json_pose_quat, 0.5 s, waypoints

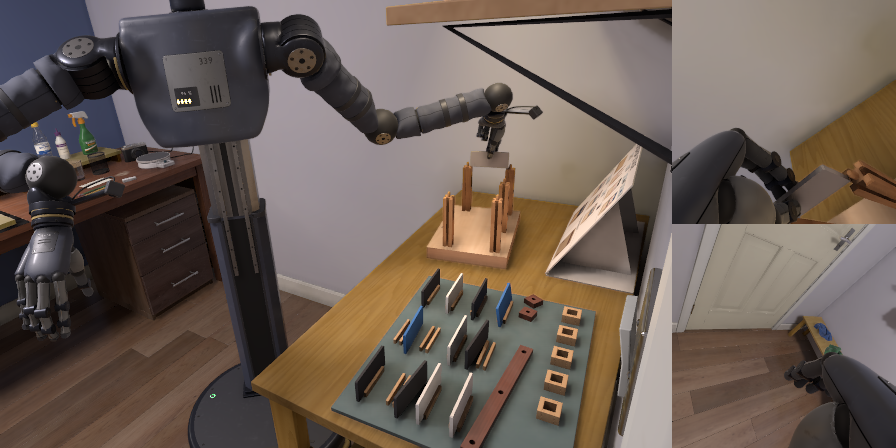R 484 -207 252, 0 0 -100, 100 0 0, 96, tips 15 -12 123, 21 106 124, 4 106 125, -13 107 122, -28 104 102. L -123 767 229, -16 -13 -98, 86 -51 -7, 2, tips 15 -37 125, 24 -54 126, 6 -55 126, -10 -42 59, -21 -41 53. Base. Camera 1176 178 664, -90 7 -42, 12 99 -9
{"right": {"position": [0.484, -0.207, 0.252], "rotation": [0.000, -0.707, -0.707, 0.001], "gripper": 0.096, "thumb": [0.015, -0.012, 0.123], "index": [0.021, 0.106, 0.124], "middle": [0.004, 0.106, 0.125], "ring": [-0.013, 0.107, 0.122], "little": [-0.028, 0.104, 0.102]}, "left": {"position": [-0.123, 0.767, 0.229], "rotation": [0.017, 0.862, 0.496, -0.102], "gripper": 0.002, "thumb": [0.015, -0.037, 0.125], "index": [0.024, -0.054, 0.126], "middle": [0.006, -0.055, 0.126], "ring": [-0.010, -0.042, 0.059], "little": [-0.021, -0.041, 0.053]}, "base": [0.000, 0.000, 0.000]}

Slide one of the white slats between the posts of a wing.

{"right": {"position": [0.484, -0.208, 0.253]}, "left": {"position": [-0.123, 0.767, 0.143], "rotation": [0.013, 0.862, 0.497, -0.097], "gripper": 0.000, "thumb": [0.016, -0.045, 0.123], "index": [0.023, -0.050, 0.125], "middle": [0.006, -0.052, 0.124]}}
